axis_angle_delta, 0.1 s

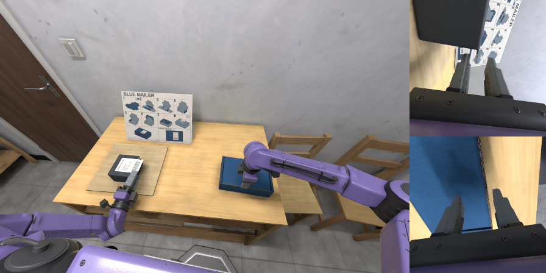R 450 -116 112, 5 0 -100, -100 1 -5, 48. L 403 387 90, 100 5 -2, 2 -1 100, 26. Base. Head 9 48. Camera 128 13 733, 66 10 -74, 16 -99 0

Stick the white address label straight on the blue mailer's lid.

right position: 2.8 -2.9 1.1; rotation: -0.15 0.99 -0.03 1.0
left position: 2.1 0.0 0.0
base: 0.0 0.0 0.0
